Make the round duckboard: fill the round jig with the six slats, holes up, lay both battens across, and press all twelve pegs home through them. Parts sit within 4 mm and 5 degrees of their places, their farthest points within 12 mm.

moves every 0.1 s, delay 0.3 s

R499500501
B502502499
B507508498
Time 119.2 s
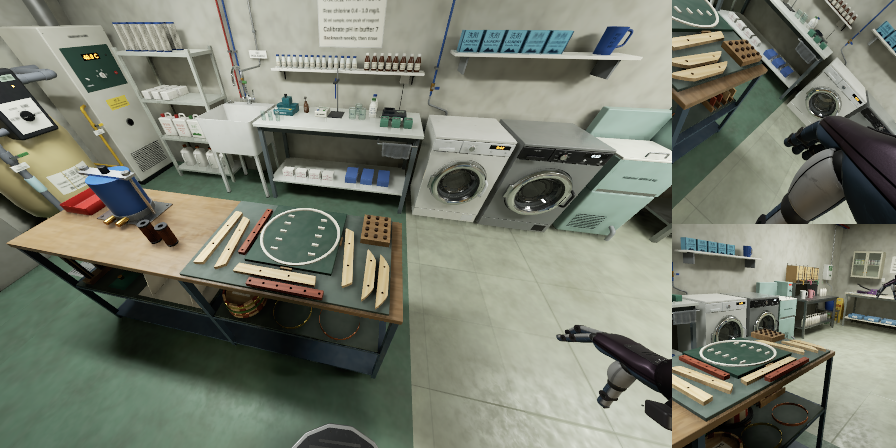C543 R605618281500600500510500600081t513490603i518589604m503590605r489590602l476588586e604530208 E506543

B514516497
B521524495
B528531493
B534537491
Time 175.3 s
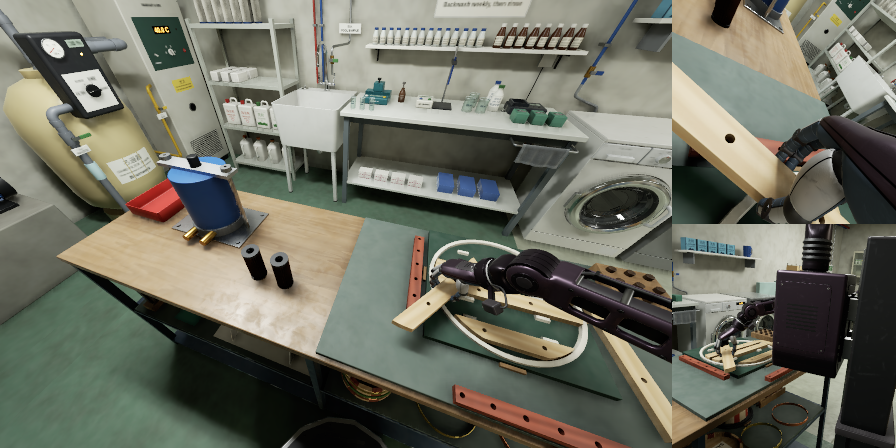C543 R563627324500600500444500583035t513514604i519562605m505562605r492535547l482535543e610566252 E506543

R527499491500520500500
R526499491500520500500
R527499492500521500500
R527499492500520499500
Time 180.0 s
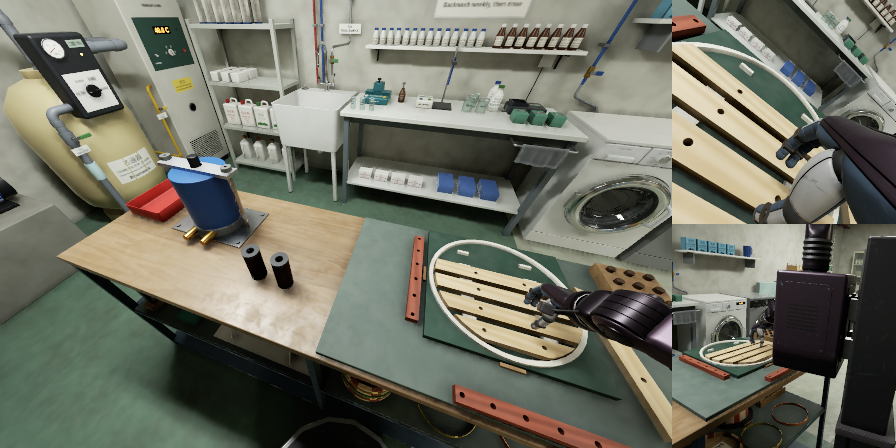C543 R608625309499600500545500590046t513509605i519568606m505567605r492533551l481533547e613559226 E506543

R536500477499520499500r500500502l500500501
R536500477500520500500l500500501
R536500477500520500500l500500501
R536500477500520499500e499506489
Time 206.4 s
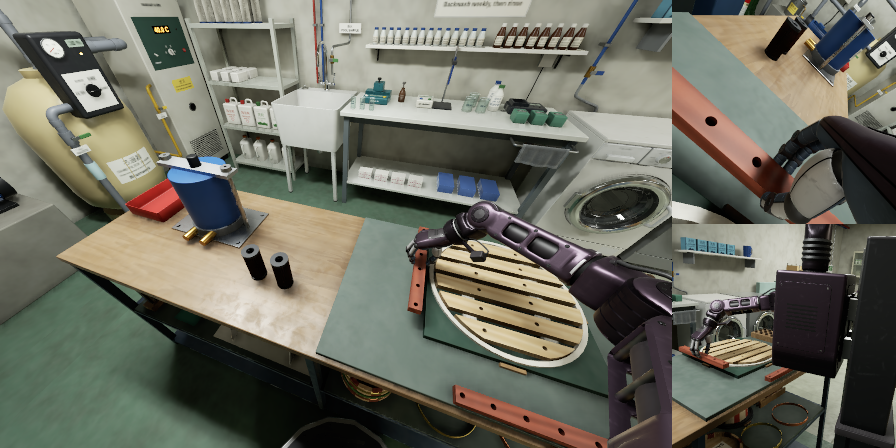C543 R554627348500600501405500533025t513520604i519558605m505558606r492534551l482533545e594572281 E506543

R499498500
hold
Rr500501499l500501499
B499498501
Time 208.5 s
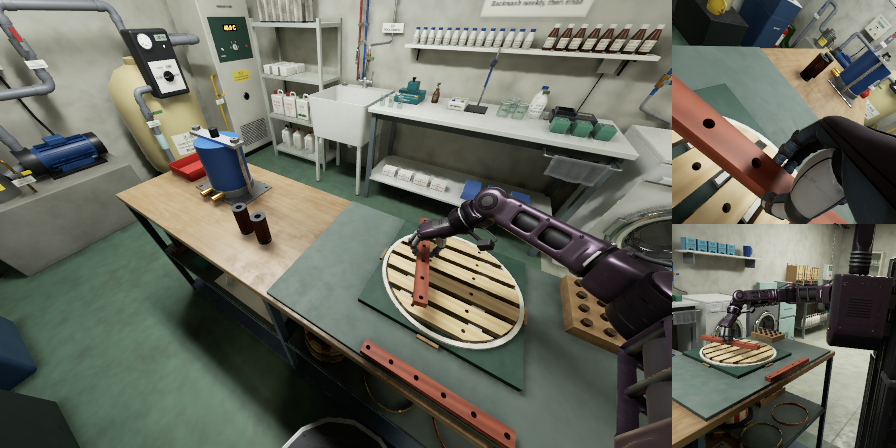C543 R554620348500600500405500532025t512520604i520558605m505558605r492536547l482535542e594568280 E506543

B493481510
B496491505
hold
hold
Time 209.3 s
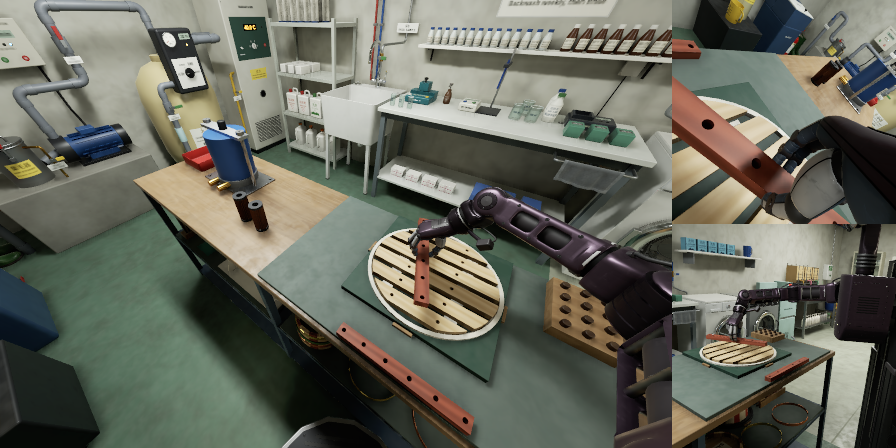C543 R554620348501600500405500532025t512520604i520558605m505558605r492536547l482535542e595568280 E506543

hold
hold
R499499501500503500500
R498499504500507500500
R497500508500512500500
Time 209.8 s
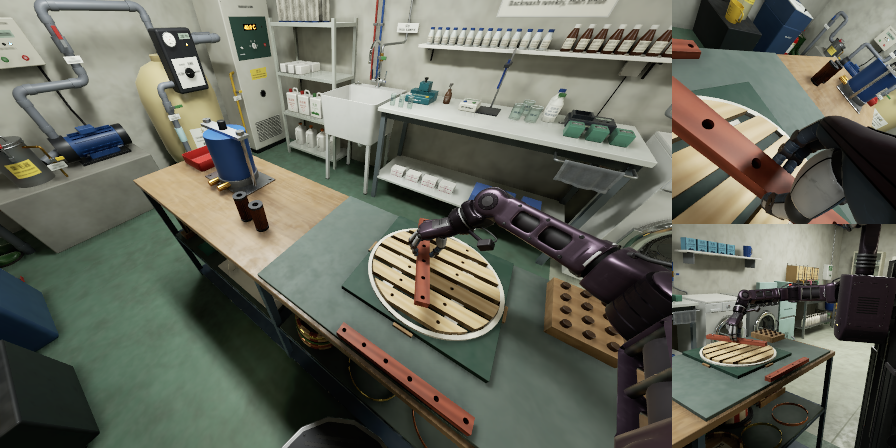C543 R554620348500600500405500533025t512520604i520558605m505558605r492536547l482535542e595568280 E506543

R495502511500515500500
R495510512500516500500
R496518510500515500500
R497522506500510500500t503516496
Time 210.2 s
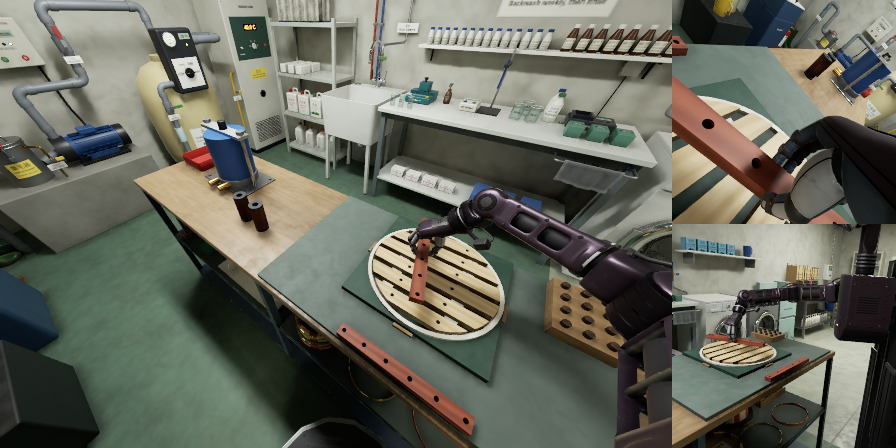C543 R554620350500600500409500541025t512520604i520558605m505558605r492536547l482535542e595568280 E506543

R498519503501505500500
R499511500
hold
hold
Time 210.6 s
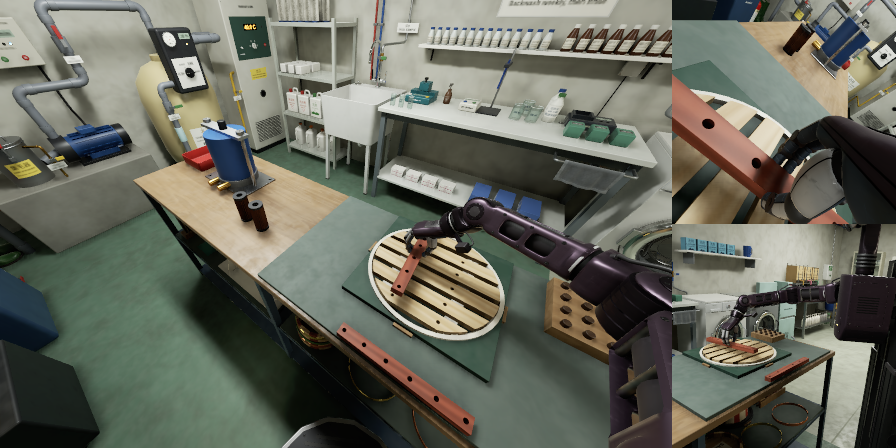C543 R553626354500600499419500558025t512520604i520558605m505558605r492536547l482535542e593571281 E506543

hold
R499501500501500499500
R499503500
R499505500501500499500
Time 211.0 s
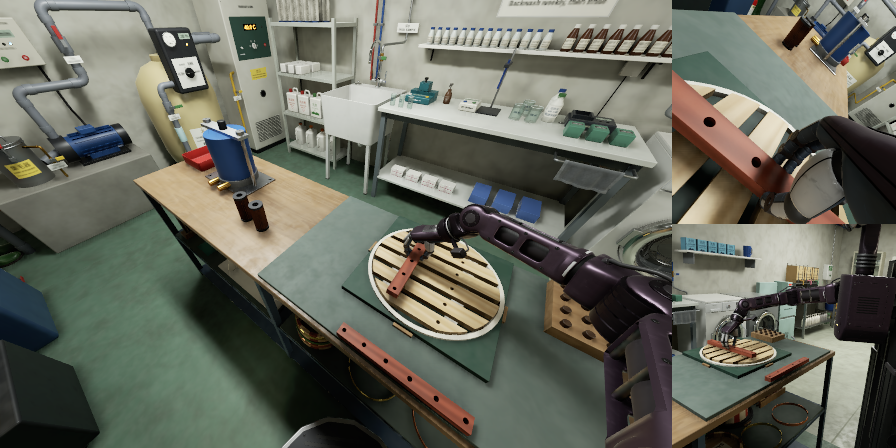C543 R553629355500600500420500559025t513520604i520558605m505558605r492536547l482535542e593572281 E506543

R499505499
R499504499
R498502499
hold
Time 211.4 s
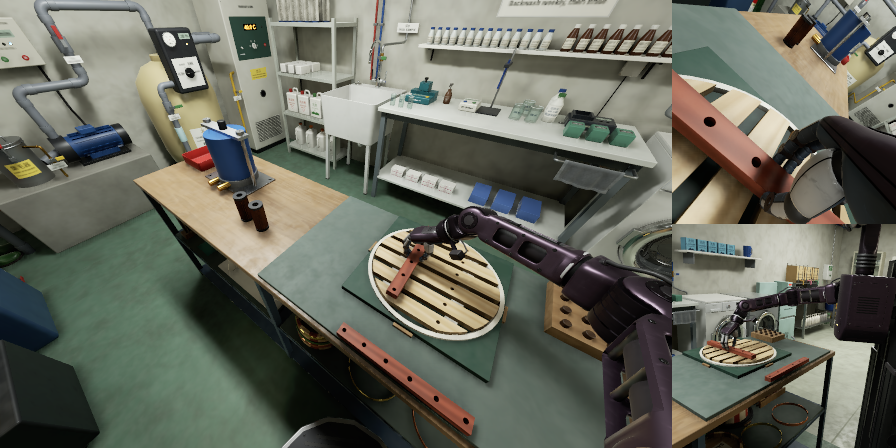C543 R553631355501600501420500559025t513520605i520558605m505558605r492536547l482535542e593573281 E506543

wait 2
Rt501508498i499496499m500496499
Rt501500500i500499500m500499500
Rt500498500i500502500m500502500
R500497499t500496500i500504500m500504500
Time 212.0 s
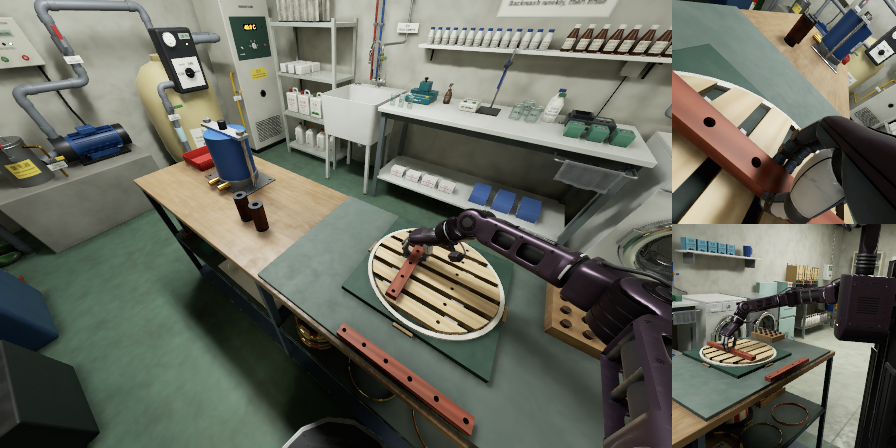C543 R552632355501600501420500559026t513519605i520558605m505558606r492536547l482535542e593573281 E506543

R500492499t500496500i500505500m500505500
R499486499t500497500m500504500r500500501l500500501
R497483494500496500500t500499500r500499504l501498502e505490496
R495484487500492500500r500499503l500499503e507489494
R492490478500487500500r500498505l500498503
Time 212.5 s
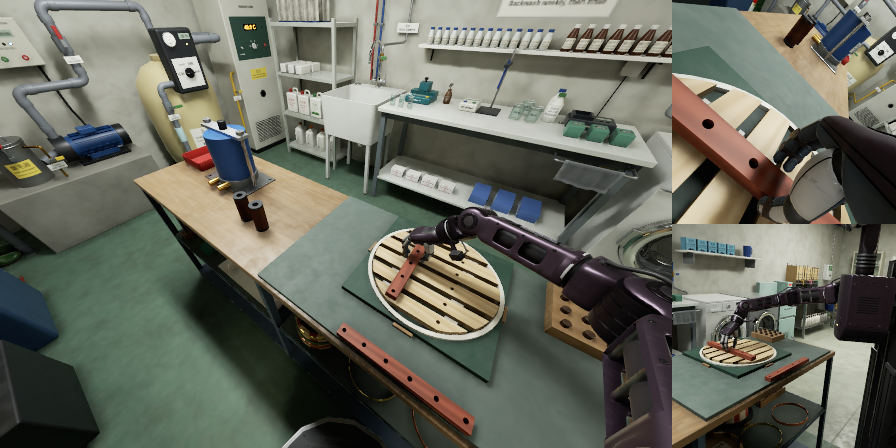C543 R553630355501600501420500559035t513515605i520562605m505562606r492536547l482535542e593573281 E506543

R489495472500483500500r499500503l500499504
R488499469500480500500r499501503
R488500469499480500500r500500502l501500503
R488500469499480500500
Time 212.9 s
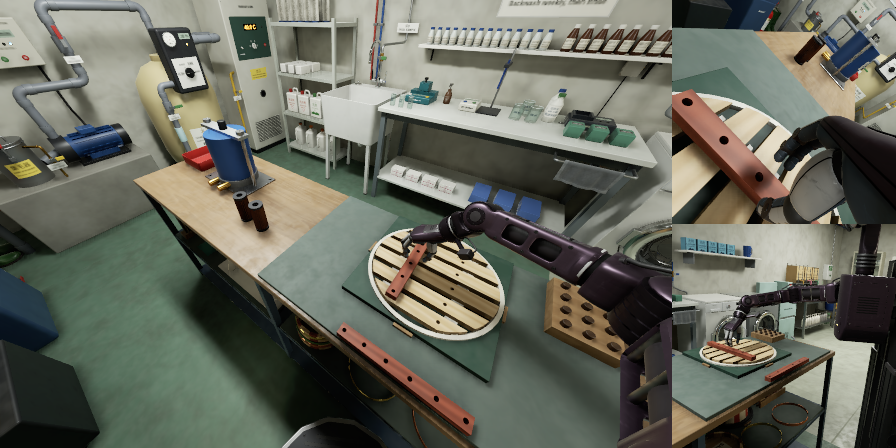C543 R551625349501600502412500548036t513515605i520563605m505564606r492534552l482533546e595569279 E506543

R488499469499480500500
R488500469499480500500r500499501l500500501
R488500469500480500500
R488500469500480500500
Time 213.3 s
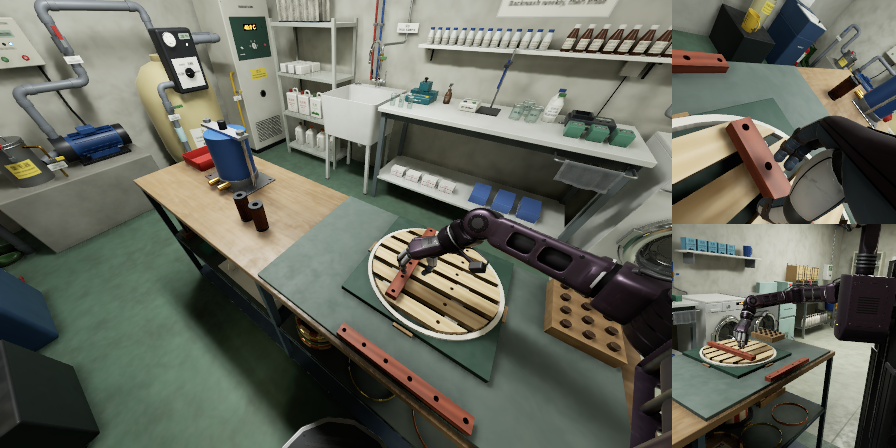C543 R546625336500600502402500521036t513515605i520563605m505564606r492535554l482533549e598570276 E506543

R489500469499480500500e503498496
R489500469499481500500e502497498
R488499469499481500500
R488499469499480500500
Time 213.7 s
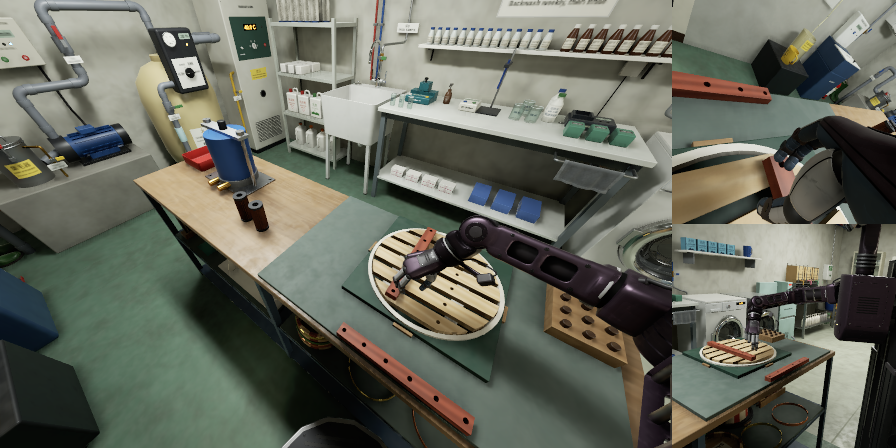C543 R541625324500600502400500493036t513515605i520563605m505564606r492534555l482532550e600571273 E506543

R488500469499480500500
R488500469500480500500
R488500469500480499500
R488500469499480499500e498498504
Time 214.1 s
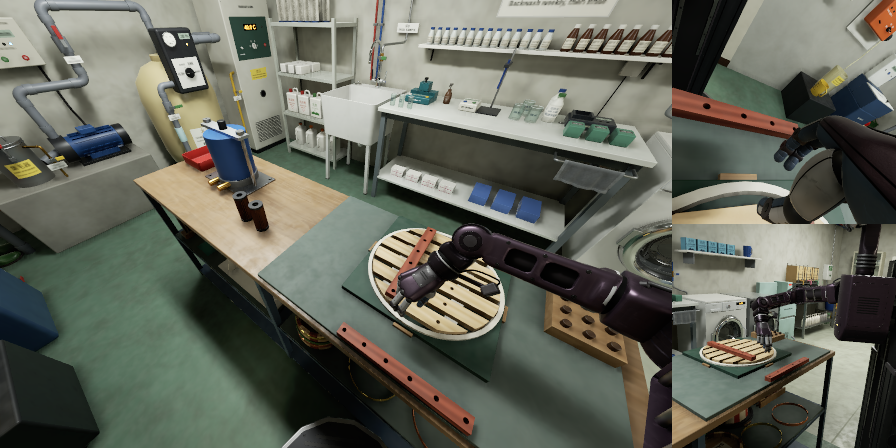C543 R537625311500600501406500466036t513515605i520563605m505564606r492534555l482532550e600570272 E506543

R488500469499480500500e497492507
R489499470499480500500e496488509
R489501470499481500500e495489510
R490506475499484500500
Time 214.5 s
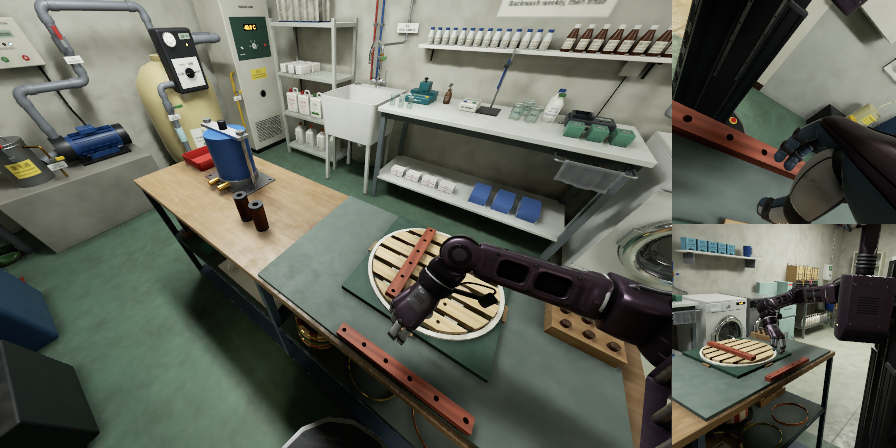C543 R533625299500600501420501441036t513515605i520563605m505564606r492534555l482532550e600571273 E506543

R492511480500488500500
R495515489500493500500
R498515496
R499510499
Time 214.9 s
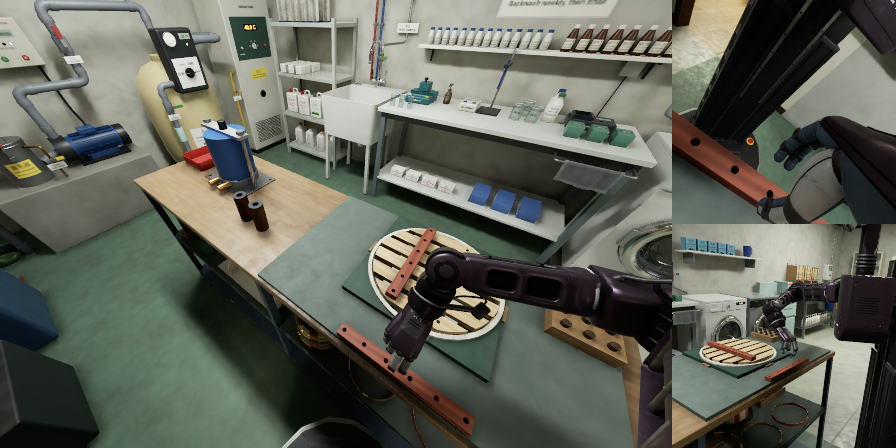C543 R529627287500600500437500422036t513515605i520563605m505564606r492534555l482532550e598567277 E506543

hold
R499500500500500500500
hold
hold
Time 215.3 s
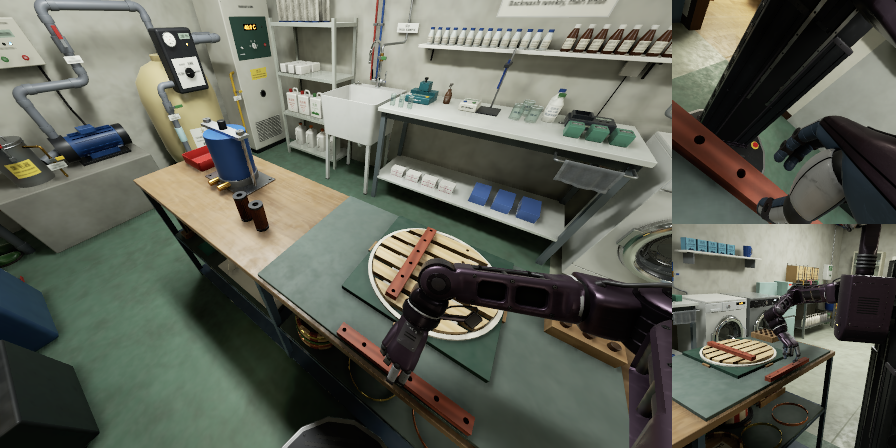C543 R528632285500600500440500420036t513515605i520563605m505564606r492534555l482532550e596571278 E506543

hold
R498507499
R498514500
R498517500
R499515500
R499513500
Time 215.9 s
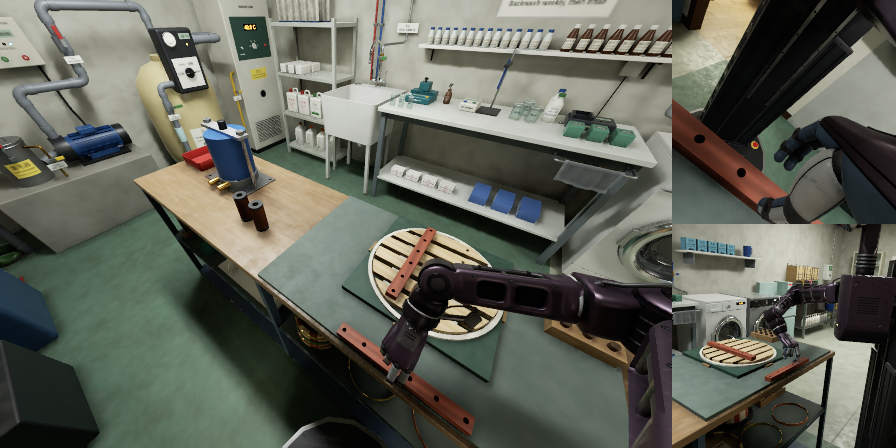C543 R528633286500600500440500420036t513515605i520563605m505564606r492534555l482532550e596571278 E506543

R499509500
R499505499
hold
hold
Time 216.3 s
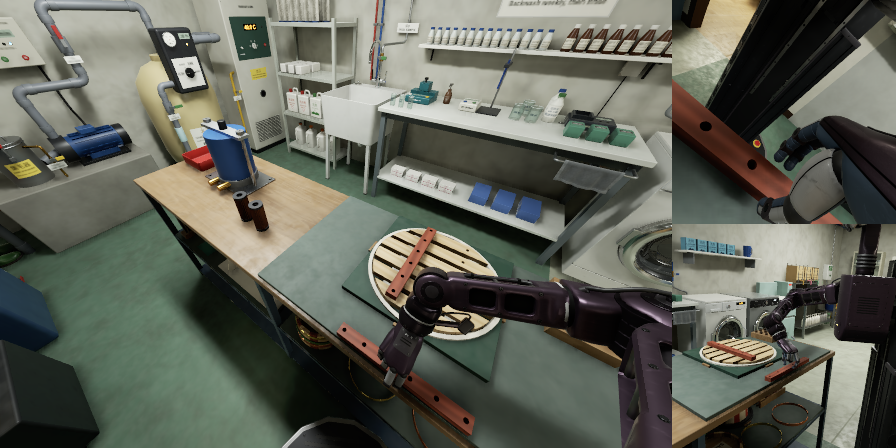C543 R528639286500600500440500420036t513515605i520563605m505564606r492534555l482532550e595575279 E506543

hold
R499500500t500505500i500494500m500494500
hold
R499501500t500505500i500494500m500494500
Rt499502500i500494500m500494500
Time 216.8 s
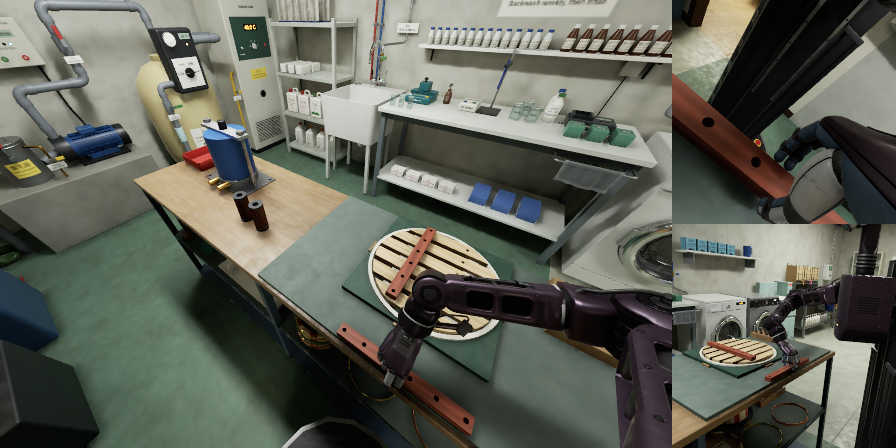C543 R528640286500600500440500420036t513515605i520563605m505564606r492534555l482532550e595575279 E506543

Rt500503499i499498499m500498499
Rt500510498i499496499m500496498r500500499l500501499
Rt501517496i499494498m500495497r500500497l501500498
R499498500m500494497l501500498
R499490499t501516496i499492498m499492497l501500498
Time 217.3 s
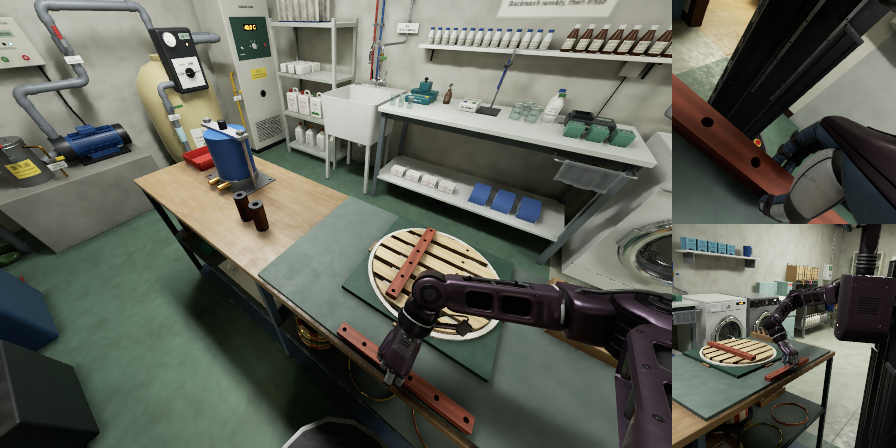C543 R528641286500600500440500420027t513517605i520557606m505557606r492534555l482532550e595575279 E506543

R500481500m499492498r500500498l500500498
R501471501r500500498l500500498
R502465503500503500500r500500498l500500498e506480497
R508470508499508500500
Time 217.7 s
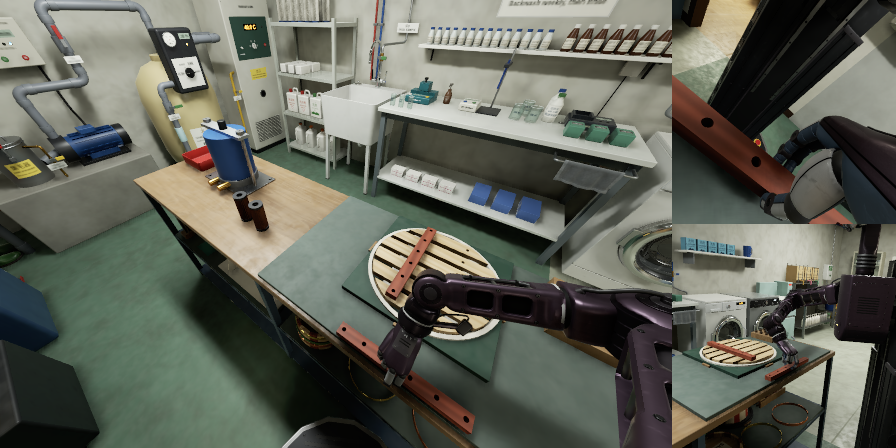C543 R528639286500600500440500420025t513520604i520557605m506558605r492534552l483533548e595575278 E506543

R514478515499514500500r500500498l500501498
R519489520500518500500
R520496522500520500500
R521499523500520500500t502515496r500501499l500501499
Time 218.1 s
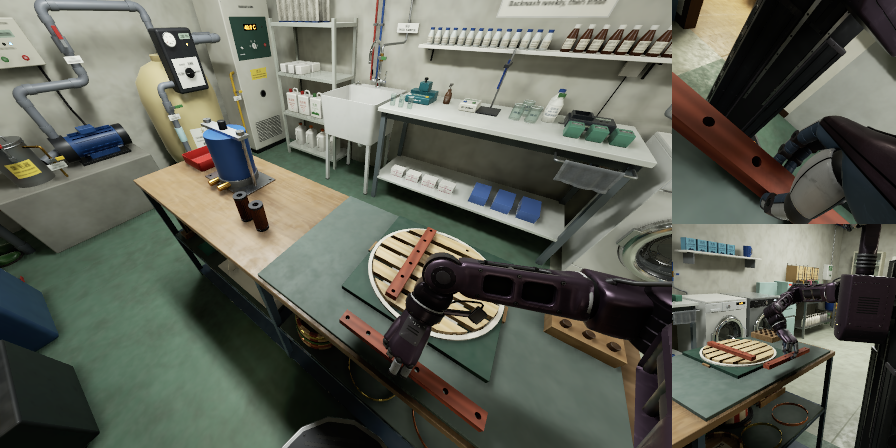C543 R530627287500600500436500423025t513520604i520557605m505557605r492533550l482533545e598568277 E506543

R521500523500520499500
R521500523500520499500
R521500522500520500500
R521499523501520500500t501515496r499501499
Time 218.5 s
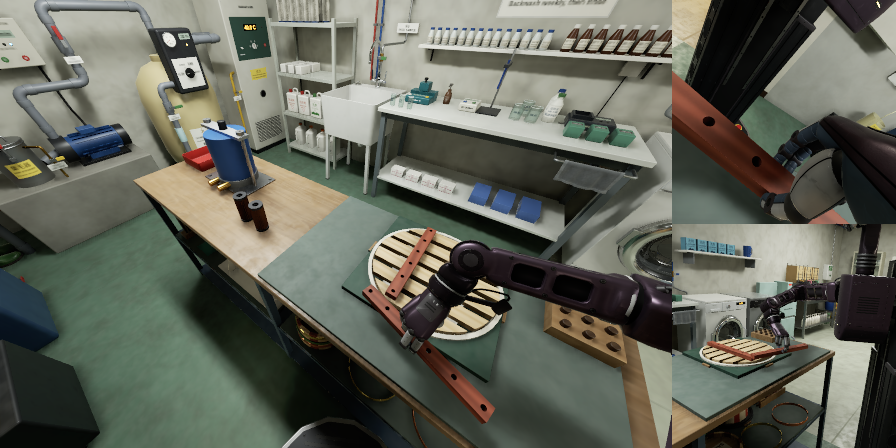C543 R538624296499600500418499442025t513520604i520557605m505557605r492534548l482534544e603566270 E506543

R521499522501520499500
R521499523500521499500
R521499522500520500500e504496492
R520499522501520500500e503496494
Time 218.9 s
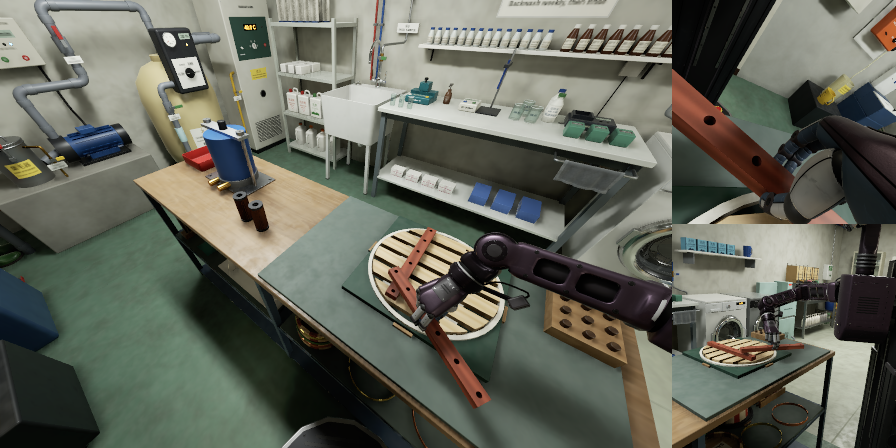C543 R547625306500600499405499468025t513520604i520557605m505557605r492535548l482535543e605566264 E506543

R521499523501520499500e502497496
R521500523500520499500
R521500523500520500500
R521499522500521500500
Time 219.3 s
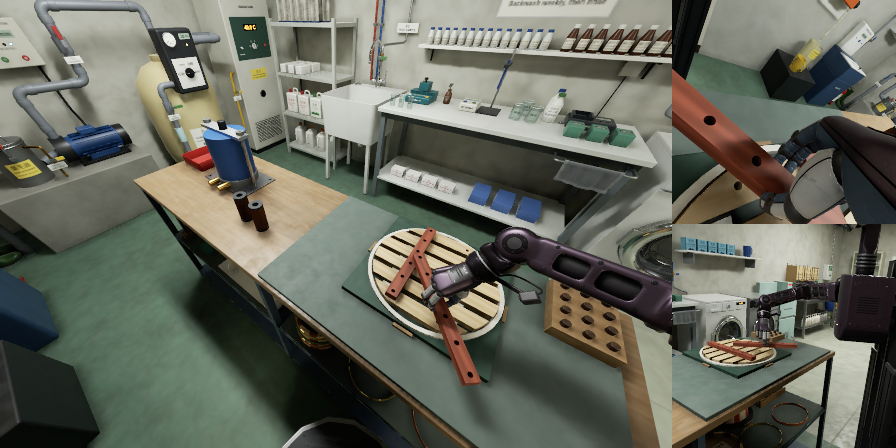C543 R556624315500600500400500496025t513520604i520557605m505557605r491535547l482535543e607565262 E506543

R521499522500520500500
R521499522501520499500
R520500522501520499500
R519503521501519499500
